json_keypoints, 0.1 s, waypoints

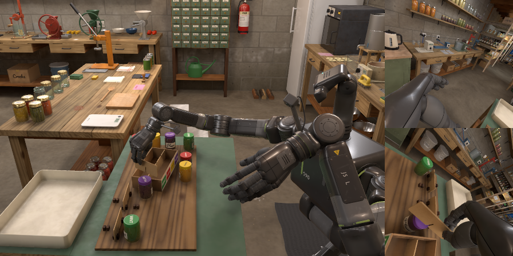R 606 -427 164, 18 -19 -97, 82 58 3, 0, tips 15 41 124, 24 54 125, 7 54 125, -10 42 56, -22 41 51. L 482 171 446, 57 -57 -59, -73 -68 -5, 96, tips 15 12 123, 21 -106 124, 4 -106 125, -13 -107 122, -28 -104 102. Base. Camera 789 739 871, -30 -85 -43, -94 33 0
{"right": {"points": [584.4, -404.4, 279.7, 597.4, -433.0, 163.4, 613.7, -421.4, 164.1], "thumb": [14.9, 40.5, 124.2], "index": [23.9, 54.0, 125.3], "middle": [7.1, 53.7, 125.3], "ring": [-9.9, 42.0, 56.1], "little": [-21.6, 41.5, 50.8]}, "left": {"points": [413.5, 239.4, 516.6, 440.2, 131.6, 442.9, 524.7, 210.8, 448.8], "thumb": [15.0, 12.0, 123.1], "index": [21.1, -105.6, 124.2], "middle": [4.0, -106.2, 125.3], "ring": [-12.6, -106.9, 121.5], "little": [-28.2, -104.4, 102.2]}, "base": [0.0, 0.0, 0.000]}

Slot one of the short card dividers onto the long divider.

{"right": {"points": [575.0, -422.9, 276.2, 591.2, -449.9, 159.9, 606.8, -436.5, 160.8], "thumb": [16.7, 55.5, 118.8], "index": [22.1, 48.2, 122.8], "middle": [6.1, 46.3, 121.7], "ring": [-10.4, 41.5, 56.6], "little": [-20.5, 39.7, 52.3]}, "left": {"points": [413.5, 239.5, 516.5, 440.4, 131.6, 442.9, 524.7, 211.1, 448.7]}, "base": [-0.3, -0.4, 0.000]}
